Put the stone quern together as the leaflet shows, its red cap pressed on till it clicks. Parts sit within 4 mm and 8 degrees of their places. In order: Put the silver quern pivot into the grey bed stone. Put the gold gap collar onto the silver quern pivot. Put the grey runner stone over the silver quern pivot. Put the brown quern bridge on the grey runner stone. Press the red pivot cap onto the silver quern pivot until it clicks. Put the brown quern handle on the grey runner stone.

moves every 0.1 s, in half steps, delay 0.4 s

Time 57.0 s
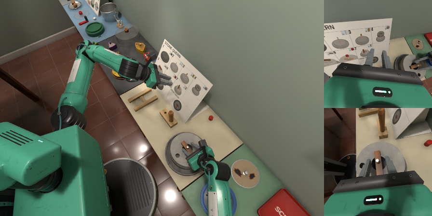C561 R518698308460567563584500554043e525662182 L500660377577562513517500401023e389651427

R558524582506526501500 L498498498
R564532583508530501500
R568536580508532501500
R568540578508532501500
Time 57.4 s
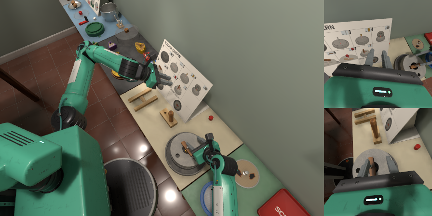C561 R525693316463566566587500549050e527659189 L500659377577562513517500401023e389652427

R569544574508530501500
R569546572506526501500e496524578
R561548565506520501500
R552548558506516499500
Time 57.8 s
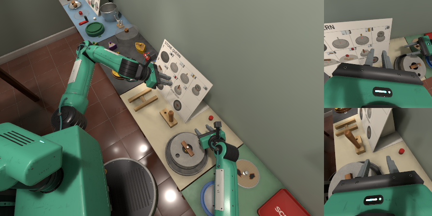C561 R539699334476562575595500530050e528663203 L500660377577562513517500401023e389652427

R535542539504512499500
R518526523502508498500
R508516511
R503508504
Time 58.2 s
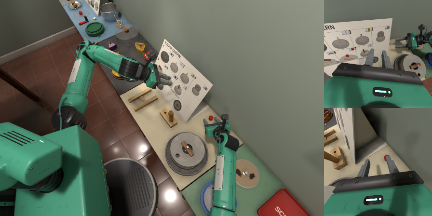C561 R553709350489558581599501513050e527668218 L500659377577562513517500401023e389652427

R500502500
hold
hold
hold
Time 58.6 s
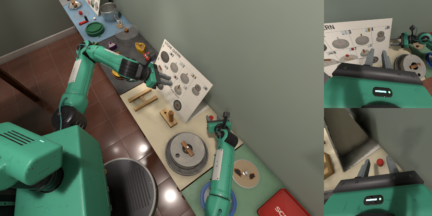C561 R558716356494557582600500507050e525673226 L500660377577562513517500401023e389652427

hold
R499512504
R500526510500502500488
R498536514
R498534514
R496528515
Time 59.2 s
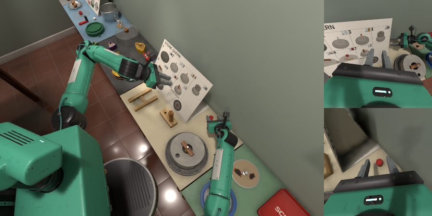C561 R559717357495557582600500507050e525674227 L500660377577562513517500401023e389652427

R498520511
R499510504500500500500
hold
hold
